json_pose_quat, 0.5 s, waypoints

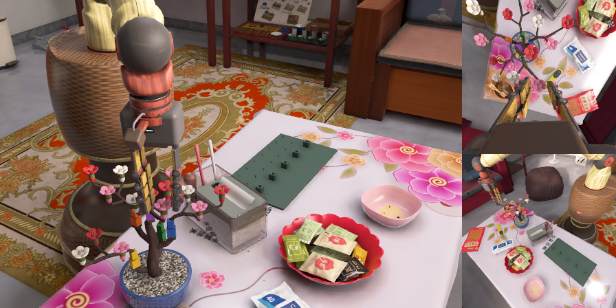R 630 -567 350, 0 1 -100, 93 36 1, 39. Base. Camera 1082 -1112 855, -42 75 -51, 87 49 -1
{"arm": {"position": [0.630, -0.567, 0.350], "rotation": [0.004, -0.566, -0.824, -0.006], "gripper": 0.039}, "base": [0.000, 0.000, 0.000]}

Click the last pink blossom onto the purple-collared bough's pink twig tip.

{"arm": {"position": [0.620, -0.557, 0.414]}}
